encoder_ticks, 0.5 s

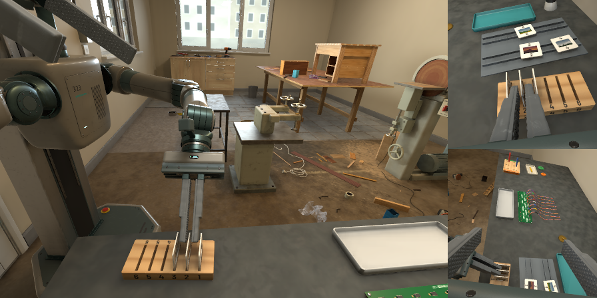R joints 4 94 51 124 -92 88 33, 483 -506 1172, 84 -5 -54, 0 -100 9, 128. L joints 86 -20 -87 59 -85 41 -13, 566 -471 853, 3 -79 -62, -100 -4 0, 10. Torso joints 514. Camera 630 -757 1180, -1 90 -44, 100 3 3
2088,3118,2623,3455,1001,3046,2418,128,3028,1815,1062,2719,1076,2512,1900,10,514

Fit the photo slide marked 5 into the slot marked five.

2088,3117,2623,3455,1001,3047,2418,128,3028,1813,1063,2714,1078,2514,1896,0,514
